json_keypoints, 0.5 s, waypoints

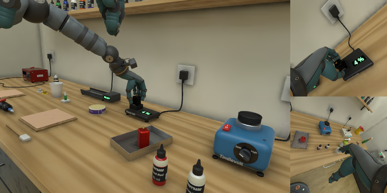R 380 46 310, 0 0 -100, 100 0 0, 96, tips 15 -12 123, 21 106 124, 4 106 125, -13 107 122, -28 104 102. L 516 553 66, 7 4 -100, -78 -62 -8, 44, tips 14 -18 124, 21 -78 125, 4 -76 126, -12 -75 122, -28 -78 109. Camera 448 -190 286, 14 95 -27, 99 -13 5
{"right": {"points": [380.0, 46.2, 429.6, 321.8, 45.9, 309.7, 437.8, 46.0, 309.5], "thumb": [14.9, -12.0, 123.1], "index": [21.1, 105.6, 124.2], "middle": [3.9, 106.3, 125.3], "ring": [-12.6, 106.7, 121.6], "little": [-28.2, 104.3, 102.2]}, "left": {"points": [507.3, 548.7, 185.9, 490.9, 533.4, 63.7, 540.9, 572.7, 68.8], "thumb": [14.4, -18.2, 124.2], "index": [21.3, -78.2, 125.2], "middle": [4.2, -75.8, 125.6], "ring": [-12.2, -75.4, 122.0], "little": [-28.0, -77.9, 109.3]}}

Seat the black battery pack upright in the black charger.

{"right": {"points": [380.2, 46.1, 429.3, 321.8, 45.8, 309.5, 437.7, 45.7, 309.1]}, "left": {"points": [487.6, 530.5, 260.4, 461.0, 507.1, 137.2, 531.6, 562.6, 144.3], "thumb": [15.4, -4.5, 124.5], "index": [21.3, -90.1, 125.2], "middle": [4.2, -89.5, 125.7], "ring": [-12.3, -89.4, 122.0], "little": [-27.6, -91.0, 108.5]}}
